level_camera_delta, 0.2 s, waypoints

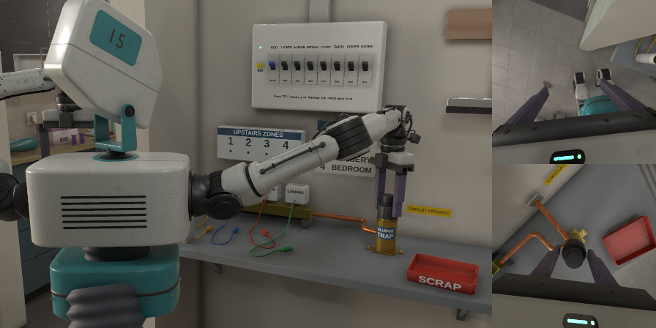R 401 376 1210, 0 100 0, 35 0 -94, 67. L -475 276 1222, 0 100 0, 100 0 8, 128. Base. Camera 501, 0 20 98, 100 -1 0

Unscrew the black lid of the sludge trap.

R500499500500554500500 L500500500 B500500500
